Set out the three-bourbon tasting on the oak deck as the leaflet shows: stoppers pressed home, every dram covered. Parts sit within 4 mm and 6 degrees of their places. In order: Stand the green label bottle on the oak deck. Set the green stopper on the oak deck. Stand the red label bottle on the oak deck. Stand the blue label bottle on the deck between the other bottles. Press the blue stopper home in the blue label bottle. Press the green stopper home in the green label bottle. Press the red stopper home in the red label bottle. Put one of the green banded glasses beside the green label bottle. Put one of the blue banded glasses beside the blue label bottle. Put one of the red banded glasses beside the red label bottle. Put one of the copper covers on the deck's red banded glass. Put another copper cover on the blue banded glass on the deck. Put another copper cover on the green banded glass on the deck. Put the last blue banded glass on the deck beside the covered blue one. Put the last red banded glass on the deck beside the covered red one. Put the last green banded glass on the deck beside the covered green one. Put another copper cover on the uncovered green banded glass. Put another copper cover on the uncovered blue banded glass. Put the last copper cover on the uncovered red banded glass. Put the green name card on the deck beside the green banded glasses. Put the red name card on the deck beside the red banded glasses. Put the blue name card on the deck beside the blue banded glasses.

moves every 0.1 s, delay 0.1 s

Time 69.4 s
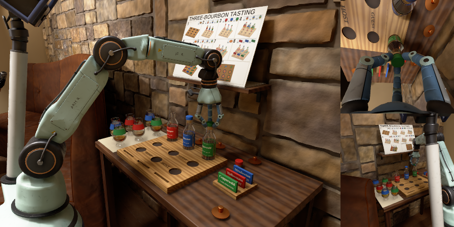C517 R540579467507600506594492534024t500481646i517510646m482510647e453511436

hold
hold
R500503500
R500505500
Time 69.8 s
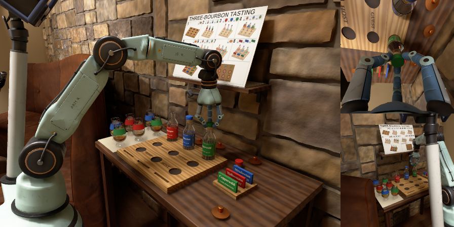C517 R540580467507600506594492534024t500481646i517510646m482510647e453510436

R500507500
R500508500499500500500
R500508500
hold
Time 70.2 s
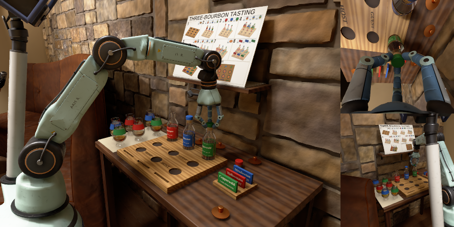C517 R539580467508600505594491534023t500481646i517510646m482510646e453510436

R501505500
R501502500
R500499501
R500497500
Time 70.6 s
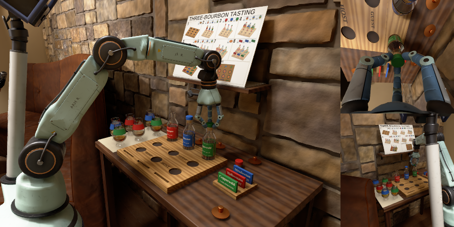C517 R540580467507600505594491534023t500481646i518510646m482510646e453510436

R500496500
hold
hold
hold
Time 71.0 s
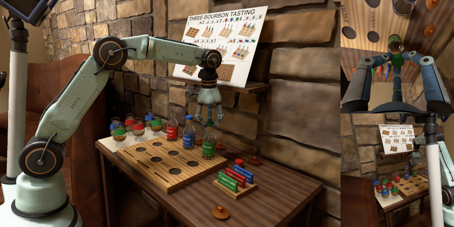C517 R539579467507600505594492534024t500481646i518510646m482510646e453510436

hold
R500500500t500517492i478489488m523486485
R500501500t500515493i480491490m521487487
R500502500t500514493i482492491m519488488
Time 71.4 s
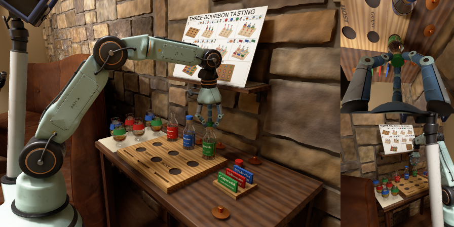C517 R540579467507600505594492534024t500481646i518510646m482510646e453510436

R500503500t500513494i484492492m518489490
Rt500512495i485493493m517489491
R500500500t500511495i486493493m516490491
hold
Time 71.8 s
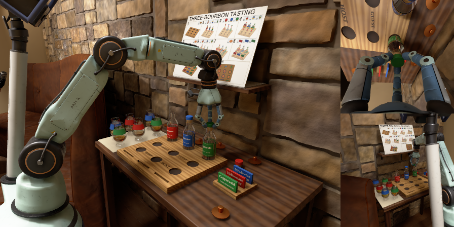C517 R540580467507600505594491534024t500481646i518510646m482510647e453510436

hold
hold
hold
hold
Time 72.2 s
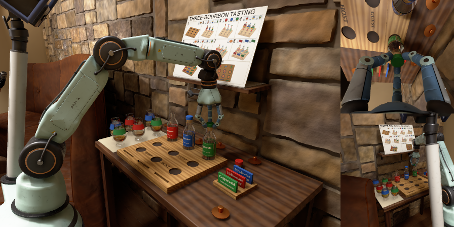C517 R540580467507600505594492534024t500481646i518510646m482510647e453511436

Rt500510495i488494494m515491492
Rt500505498i494497498m507496497
Rt500499500i501500500m499500500
Rt500497500i502501500m498501500
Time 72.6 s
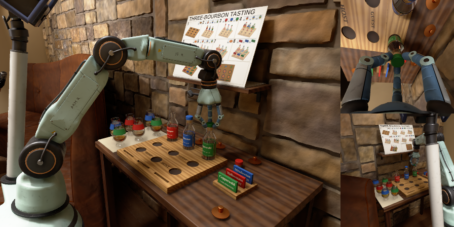C517 R540580467507600505594492534025t500480646i518511646m481510647e453511436

Rt500496500i504502500m496502500
Rt500489500i510506500m491506500
Ri509505500m491506499
Ri506503500m494504499
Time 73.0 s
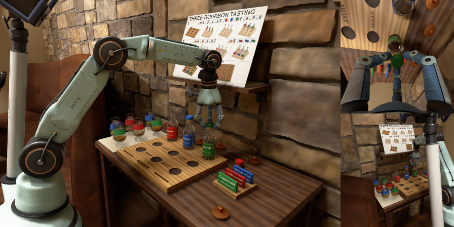C517 R540580467507600505594492534040t500472647i524514646m475514647e453511436

Rm498501500
hold
hold
R499494500m501500500
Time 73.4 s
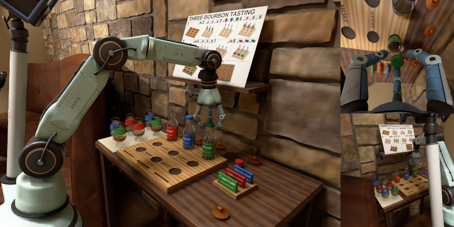C517 R540580467507600505594492534049t500468646i528516646m471516647e453511436

R499487499
R503482492503501501500
R509481482507501503500
R520491474512501504500
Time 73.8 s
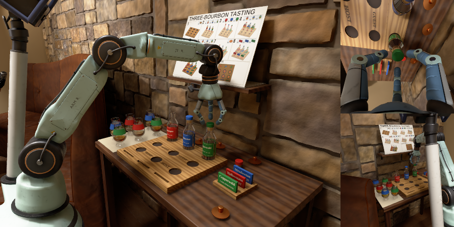C517 R541573463505599510594492533048t500468646i528516646m472517647e454510434

R531506470515502505500
R537522473516502504500
R537534482515501501500
R533541491513502498500
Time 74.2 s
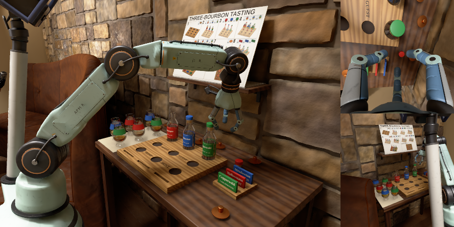C517 R556581453501595532595490529048t500468646i528516646m472517647e469521426

R528545498510502496500
R523548503507502495500
R518547508505503494500
R511537509503502495500
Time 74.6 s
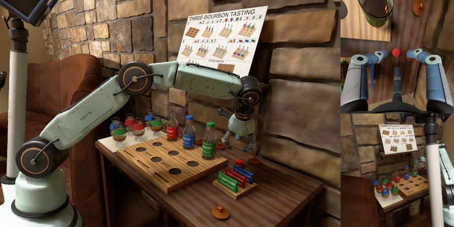C517 R567600454507590543595481524048t500468646i528516646m472517647e476530424

R506525508501501496500
R502513505
R500505503
hold
